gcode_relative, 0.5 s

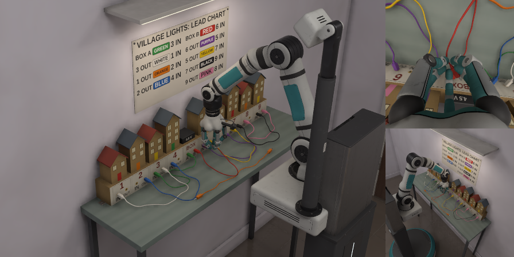R 520 -1 950, -1 -5 -100, 71 70 -5, 18, tips 0 -16 147, 15 -5 147, 11 13 147, -11 13 147, -15 -5 146. Base. Camera -800 1597 2229, 58 -64 -50, -74 -67 1

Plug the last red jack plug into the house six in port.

G91 G1 X5.9 Y-96.5 Z-25.0 A2.2 B-1.0 C-28.3 S3.0
M100 (middle) -1.0 0.0 -0.8
M100 (ring) 1.1 -0.1 -0.8
